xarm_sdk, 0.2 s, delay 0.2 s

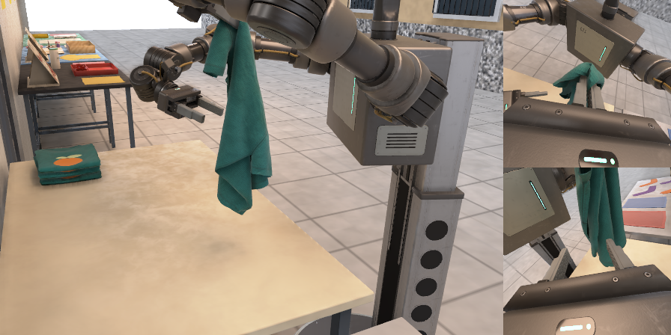R 480 42 304, -79 56 -25, 57 82 0, 69. L 425 151 527, -75 -44 -50, -50 86 0, 5. Base. Camera 458 1121 583, -7 -93 -36, -100 7 1
right.set_servo_cartesian([479.9, 41.6, 303.6, -179.8, -75.3, 144.8])
right.set_gripper_position(531)
left.set_servo_cartesian([425.2, 151.0, 527.2, -179.9, -60.2, -149.9])
left.set_gripper_position(36)
base.move(0.0, 0.0, 0.0)

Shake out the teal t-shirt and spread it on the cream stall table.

left.set_servo_cartesian([425.1, 151.0, 527.3, -179.9, -60.2, -150.0])
left.set_gripper_position(0)
